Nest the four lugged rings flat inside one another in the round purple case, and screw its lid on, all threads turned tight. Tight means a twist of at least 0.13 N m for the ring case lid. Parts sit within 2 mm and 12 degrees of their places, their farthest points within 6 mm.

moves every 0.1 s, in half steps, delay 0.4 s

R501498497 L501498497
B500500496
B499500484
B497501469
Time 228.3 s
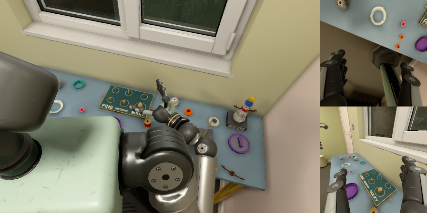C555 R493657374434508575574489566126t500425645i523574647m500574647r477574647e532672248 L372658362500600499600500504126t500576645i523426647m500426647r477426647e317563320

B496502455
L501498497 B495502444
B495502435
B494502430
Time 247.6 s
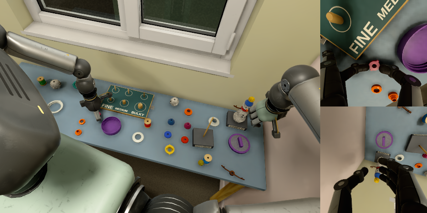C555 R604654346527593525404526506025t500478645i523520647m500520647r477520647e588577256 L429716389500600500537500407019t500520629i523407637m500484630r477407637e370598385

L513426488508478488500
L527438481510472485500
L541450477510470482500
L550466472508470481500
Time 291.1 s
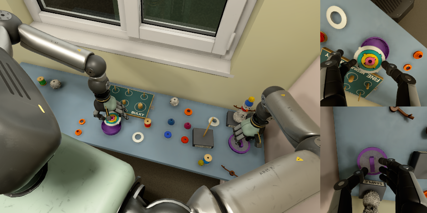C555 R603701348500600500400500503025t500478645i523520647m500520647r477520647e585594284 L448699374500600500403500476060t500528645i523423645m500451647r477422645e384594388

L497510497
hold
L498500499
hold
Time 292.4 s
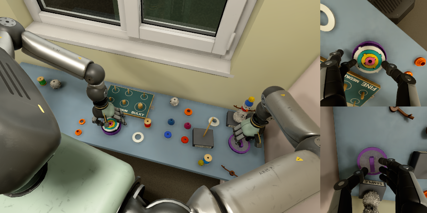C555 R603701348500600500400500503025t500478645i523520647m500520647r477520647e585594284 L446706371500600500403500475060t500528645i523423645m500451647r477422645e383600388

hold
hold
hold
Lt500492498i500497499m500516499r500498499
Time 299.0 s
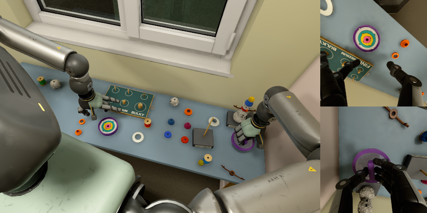C555 R600694345502600505400502492008t500482645i523508646m500507646r477507646e587591278 L433689377499599517403504475064t500541645i523398629m500460646r477398629e373588385

R407488442511466493500 L411480540515500504500
R401490456511466491500 L410482539512498505500
R396494480508466491500e500494506 L411486540509498505500
R392498503505466491500e503482552 L408486543506498505500
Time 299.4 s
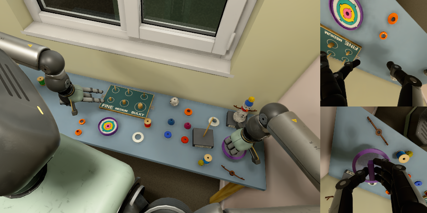C555 R583688331504599516406510467008t500482645i523508646m500507646r477507646e591590255 L414684386498595532403506476064t500541645i523398629m500460646r477398629e354585376

R396498524503466490500e502476588 L408488543503498505500
R398502534503466490500e494474613 L413490541502500507500
R400502538503466490500e481476631 L422492533500500506500
R400500538501468490500e468478640 L437492528
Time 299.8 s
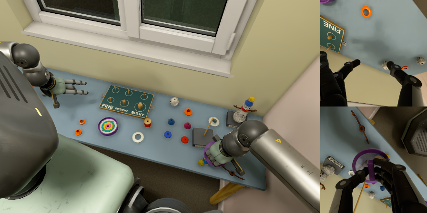C555 R558686325507597525420520443008t500482644i523508646m500507646r477507646e591591249 L392680396495591540403505476064t500541645i523398629m500460646r477398629e328594355

R400502538499468492500e452480643 L458494519500498503500e487510478
R401504539496466492500e438484639 L473496511e496496492
R401504539496466492500e426488631 L489496504
R401506539495466490500e415490622 L496498499
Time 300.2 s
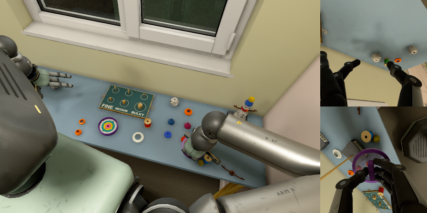C555 R539686332508596529437527427008t500482644i523508646m500507646r477507646e589587269 L377678403492591540403502476064t500541645i523398629m500460646r477398629e320601343

R402504538494466492500 L500496497
R402506538492466494500
R402506538490466494500
R404506539488466495500
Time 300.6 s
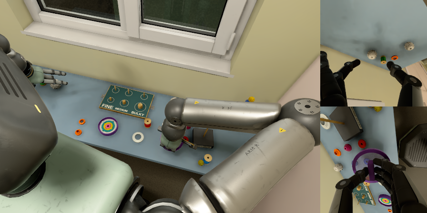C555 R517687341507596528459528413008t500482644i523508646m500507646r477507646e576583300 L372678406491591540403501475064t500541645i523398629m500460646r477398629e318603339

R404508539488466495500e407506560
R404508539487466497500e406506552
R403508541486466498500e407510545
R403508541486466498500e408512537
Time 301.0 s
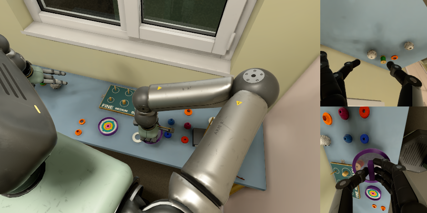C555 R492689352505598521488522403008t500482644i523508646m500507646r477507646e551584325 L372678406491591540403501475064t500541645i523398629m500460646r477398629e318603339

R404510539487466500500e405514532
R409512536486468501500
R423514532487472502500
R438518526490476502500
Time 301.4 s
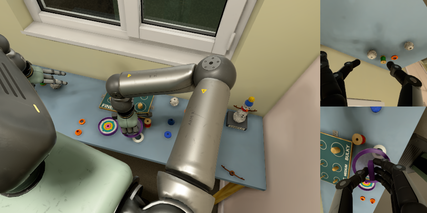C555 R471691361503599511514511402008t500482644i523508646m500507646r477507646e530585335 L372678406491591540403501475064t500541645i523398629m500460646r477398629e318603339

R464520514493484502500
R485520506496488502500
R497512500500474500500
R500504497500454500500
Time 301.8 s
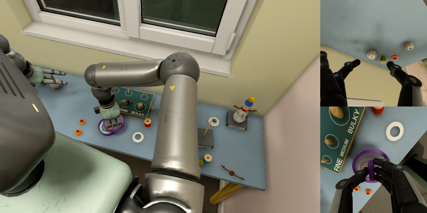C555 R455694368501600503533502406008t500482644i523508646m500507646r477507646e516588339 L371678406491591540403501475064t500541645i523398629m500460646r477398629e318603339

R501498498500430500500
R501496498500410500500e493486499
R503498497498400499500e493492499
R503498497498398499500e493496499
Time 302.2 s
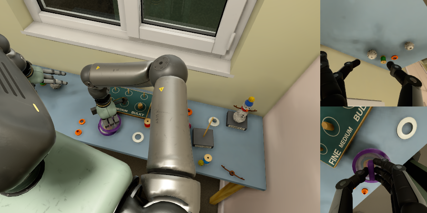C555 R451698369500600500550500413008t500482644i523508646m500507646r477507646e509591340 L372678406491591540403501475064t500541645i523398629m500460646r477398629e318603339

R501498498500398500500e497502500
R500498497500400500500e494500500
R501498496500398500500e497500500
R501498496500396500500e494502500
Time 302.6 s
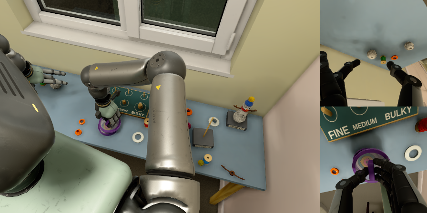C555 R451698369500600499593500464008t500482644i523508646m500507646r477507646e507588339 L372678406491591540403501475064t500541645i523398629m500460646r477398629e318603339

R501498498498398499500e494502500
R501500498500402497500
R503500497500420500500
R501496496500442500500
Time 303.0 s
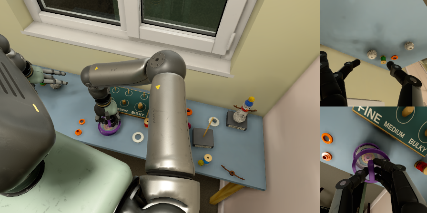C555 R451698369500600500592500539008t500482644i523508646m500507646r477507646e507587339 L372678406491591540403501475064t500541645i523398629m500460646r477398629e318603339

R501498498500470500500
R501498498
hold
hold
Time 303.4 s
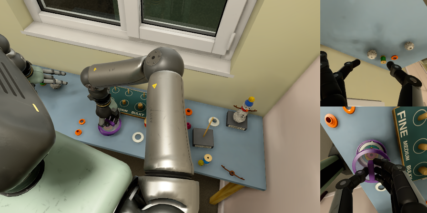C555 R451698369500600500549500587008t500482644i523508646m500507646r477507646e505585339 L372678406491591540403501475064t500541645i523398629m500460646r477398629e318603339

R500498497500500500500
hold
hold
hold
hold
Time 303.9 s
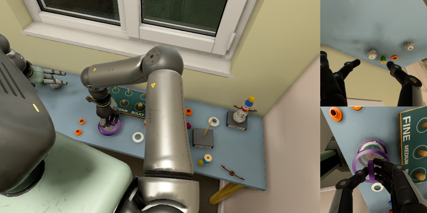C555 R451698369500600500542500591008t500482644i523508646m500507646r477507646e505583339 L372678406491591540403501475064t500541645i523398629m500460646r477398629e318603339

hold
R504498498 L504496495
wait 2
L501498498
hold
R498498499
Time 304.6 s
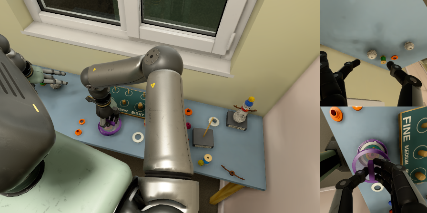C555 R451698369500600500541500591008t500482644i523508646m500507646r477507646e505583339 L372678406491591540403501475064t500541645i523398629m500460646r477398629e318603339

R493500502
R485504506t500524489i500486494m500486494r500485493
R479506509
R478508510
R485510506e482524503
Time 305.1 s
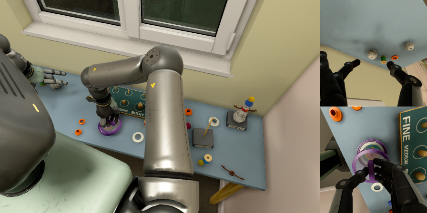C555 R451698370500600500541500591008t500482644i523508646m500507646r477507646e504584339 L372678406491591540403501475064t500541645i523398629m500460646r477398629e318602339

R493512502e495526503
R498516499e497528503
R500518497e500528503
R500516497
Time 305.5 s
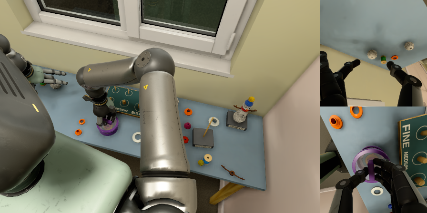C555 R446700372500600499541501591008t500482645i523507646m500507646r477507646e499587339 L372678406491591540403501475064t500541645i523398629m500460646r477398629e318602339

R501514498
R501508498
R500506497
hold
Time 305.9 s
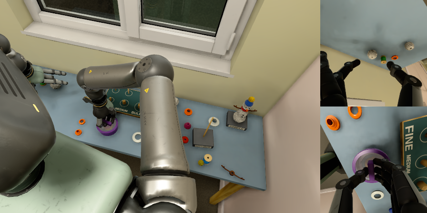C555 R446704372500600499542501591008t500482645i523507646m500507646r477507646e500591340 L372678406491591540403501475064t500541645i523398629m500460646r477398629e318602339

hold
R501508496
R501510496503502500500
R501510496503522500500
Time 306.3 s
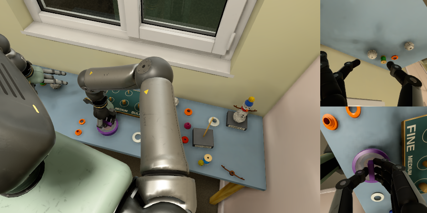C555 R446705372500600499542501591008t500482644i523508646m500507646r477507646e499593340 L372677406491591540403501475064t500541645i523398629m500460646r477398629e318603339

R501510496500544500500
R498510496500572500500
R498510496502594501500 L501498498
R495510496502602501500t500525488i500487494m500487494r500487494
R494510498502604501500
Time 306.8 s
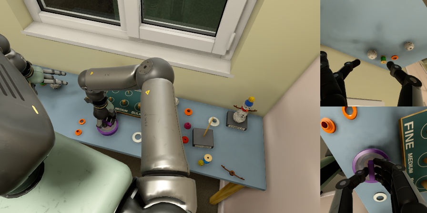C555 R446705372500600500552500586008t500482644i523508646m500508646r477507646e500593340 L372677406491591540403501475064t500541645i523398629m500460646r477398629e318603339

R493510499503606500500
R496508499503606500500
R498508499502604501500
R497508500503604503500
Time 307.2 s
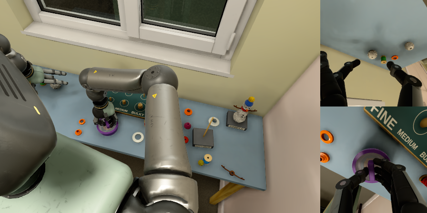C555 R447706372500600499594501534008t500482644i523508646m500508646r477507646e503600340 L372677406491591540403501475064t500541645i523398629m500460646r477398629e318603339

R500508500504606501500e498522499
R500508500502606501500e496514499
R502508501502606501500e496508499
R503508503503606500500e497510497
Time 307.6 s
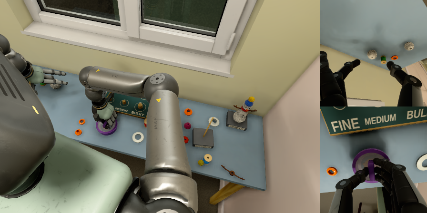C555 R446706372500600499591500458008t500482644i523508647m500508646r477508646e505607340 L372678406491591540403501475064t500541645i523398629m500460646r477398629e318603339

R505508504503606500500e496506499
R504508501504606501500e496498502
R507510501504606501500e499502502
R507510501502606501500e497508500
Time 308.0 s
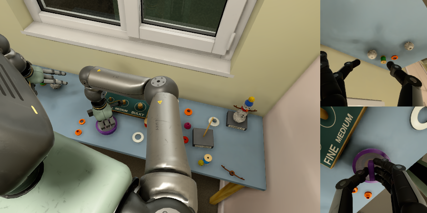C555 R445706371500600499526499403008t500482644i523508646m500508646r477507646e505610339 L372677406491591540403501475064t500541645i523398629m500460646r477398629e318602339

R509510502502604501500e498514499
R510510501503606500500e497502500
R511510499501606498500e498506499
R510510498500606500500e498508499
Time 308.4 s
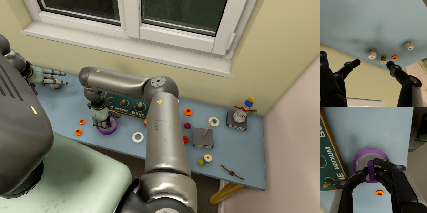C555 R445706371499600500459499409008t500482644i523508646m500508646r477508646e505609339 L372677406491591540403501475064t500541645i523398629m500460646r477398629e318603339

R508510496502604501500e497510500
R510510495503606500500e497508500
R510510495501606498500e496506499
R508510494502606501500e496504502
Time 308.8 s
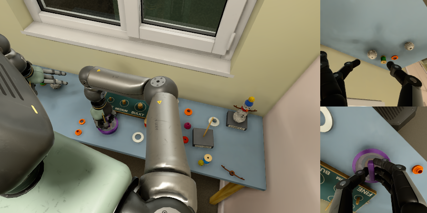C555 R445706372499600499406499465008t500482644i523508646m500508646r477508646e505610339 L372678406491591540403501475064t500541645i523398629m500460646r477398629e318603340

R505510494502604501500e497506500
R505510491502606501500e498514499
R503510490502604501500e494508500
R502510491502600501500e496512499
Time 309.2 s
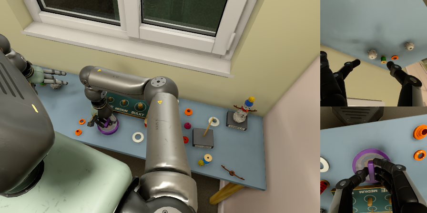C555 R445706372500600500409500541008t500482644i523508646m500508646r477508646e505610339 L372678406491591540403501475064t500541645i523398629m500460646r477398629e318602339

R499510492500584500500e495520496
R499510492499562502500e497520497
R498510490500532500500
R498510490500510500500
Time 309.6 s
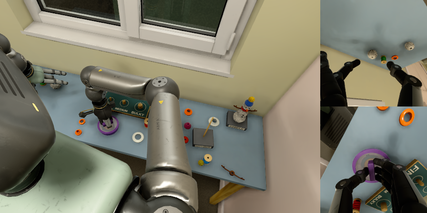C555 R446707373500600500464500593008t500482644i523508646m500508646r477508647e506610339 L372677406491591540403501475064t500541645i523398629m500460646r477398629e318602339

hold
hold
R498506493
R500502497t500519492i500490496m500489496r500489495
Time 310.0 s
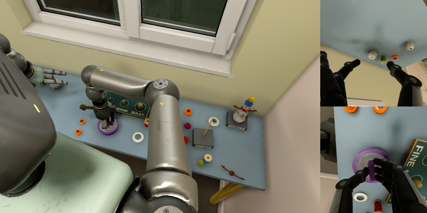C555 R447707373500600500500500600008t500482644i523508646m500508646r477508647e506612339 L372678406491591540403501475064t500541645i523398629m500460646r477398629e318603339

R500500497t500507498i500497499m500496499r500496499
Rt500499500i500501500m500501500r500501500
R501498496
Ri500501500m500501500r500501500
R500496497t500500499m500501500r500501500
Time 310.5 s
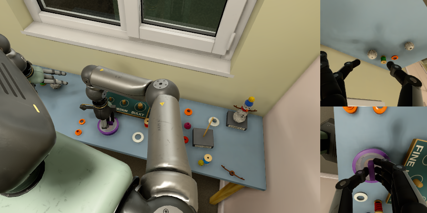C555 R447707373500600500501500600008t500482644i523508646m500508647r477508647e506612339 L372678406491591540403501475064t500541645i523398629m500460646r477398629e318603339

R500490497t500498500i500503500m500503500r500503500
R500480497t500493500i500509500m500509500r500509500e499482502
R503474497t500492500i500511500m500511500r500511500e500466503
R503474497t500495500e496468505
R501478498500496500500t500498500
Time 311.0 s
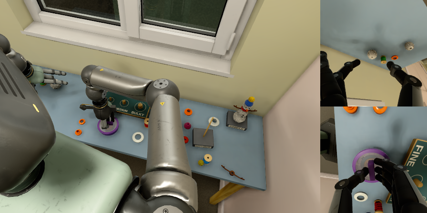C555 R447706373500600500501500600012t500480645i523510647m500510647r477510647e506612339 L372678406491591540403501475064t500541645i523398629m500460646r477398629e318603339

R501486498500478500500t500501501
R501494498500454500500t500502501e490466502
R501500496498424499500t500503500
R503500497498402499500t500503500e485462503
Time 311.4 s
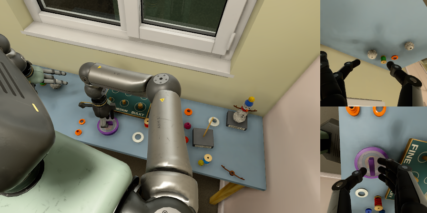C555 R446701372500600500500500600029t500473645i523520647m500520647r477520647e507606340 L372678406491591540403501475064t500541645i523398629m500460646r477398629e318603339

R503500497498392499500
R501498498500390500500
R501498496500392500500
R503498497498390499500
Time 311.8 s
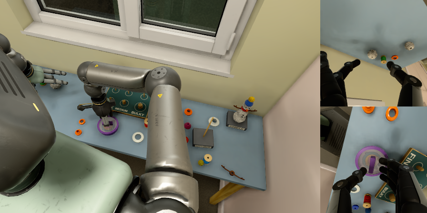C555 R446700373500600500467500594029t500475645i523521647m500521647r477522647e505601340 L372677406491591540403501475064t500541645i523398629m500460646r477398629e318602339

R501500498498392499500e490492499
R501500498498392499500e497502500
R501498498498392499500e497504500
R500498497500390500500e497508500
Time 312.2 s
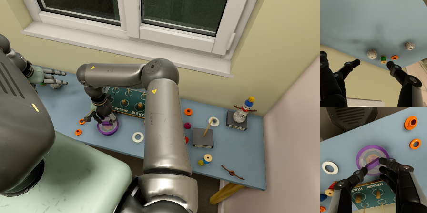C555 R446700373500600500408500540027t500477645i523521647m500522647r477522647e503594340 L372678406491591540403501475064t500541645i523398629m500460646r477398629e318602339

R500498497500390500500e497502500
R501498496500390497500e494500500
R501498496500392497500e497502500
R500498497498398499500e497504500
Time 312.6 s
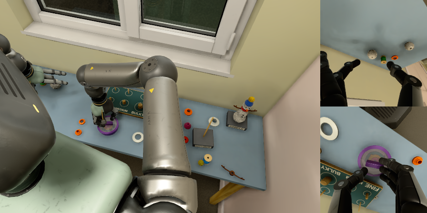C555 R447700373500600499413500451027t500477645i523521647m500522647r477522647e503592340 L372678406491591540403501475064t500541645i523398629m500460646r477398629e318602339

R501498498500432500500e500508500
R501498498500468500500
hold
hold
